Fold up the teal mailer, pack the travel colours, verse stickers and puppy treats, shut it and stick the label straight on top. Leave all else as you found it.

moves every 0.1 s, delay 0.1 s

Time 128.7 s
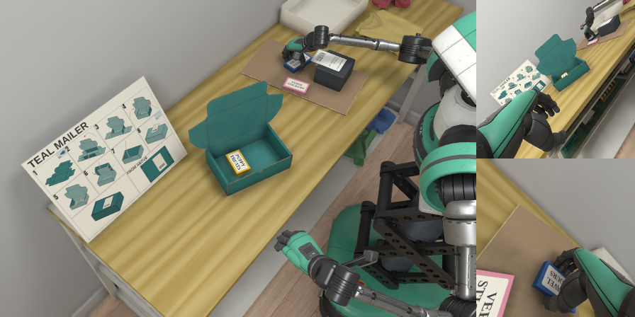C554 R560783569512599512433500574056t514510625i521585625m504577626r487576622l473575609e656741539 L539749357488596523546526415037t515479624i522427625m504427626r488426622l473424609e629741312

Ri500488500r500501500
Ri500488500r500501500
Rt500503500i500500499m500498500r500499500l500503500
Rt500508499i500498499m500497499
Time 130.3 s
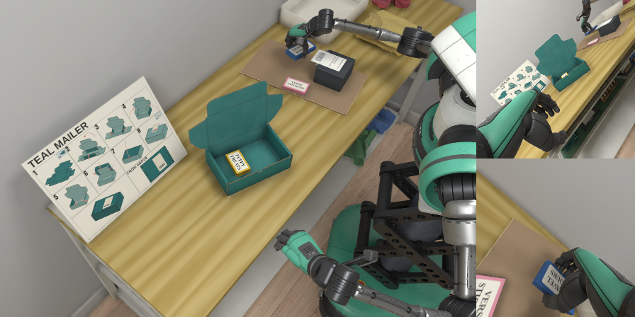C554 R561760565512599512430500572050t516512624i521578625m503577626r487576621l473574609e655734543 L539749357488597523546526415037t515479624i522427625m504427626r488426622l473424609e629741312

R509480448497488500500
R511493440497486500500
R511499438497485501500
R509502437496485501500
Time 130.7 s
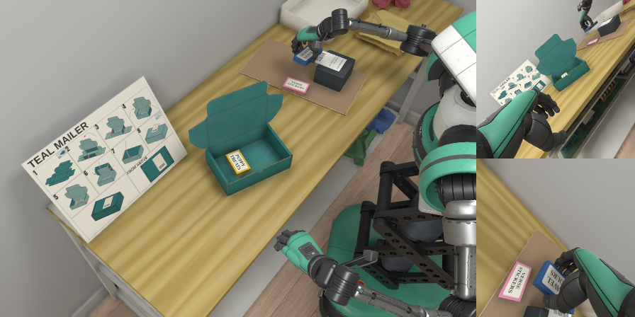C554 R565755541508599511418501557050t515512624i521578625m504577626r488577622l473574609e659735543 L539749357488597523546526415037t515479624i522427625m504427626r488426622l473424609e629742312

R507502437496485501500
R503501437496485501500
R499501437496484501500
R495501438496484501500
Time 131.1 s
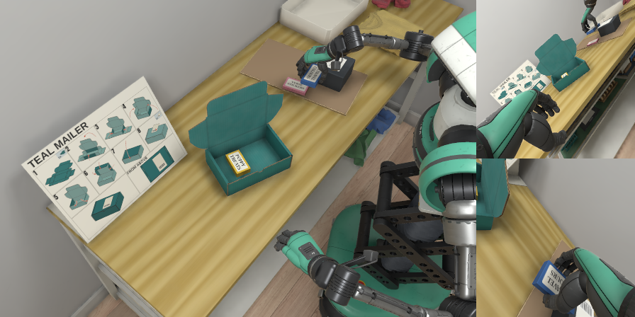C554 R566755514504600507407501537050t515512624i521578625m504577626r488577622l473574609e656740540 L539749357488597523546526415037t515479624i522427625m504427626r488426622l473424609e629741312

R493501439496484501500e474513487
R492501439496484501500
R491501439497484501500
R484501441498482502500
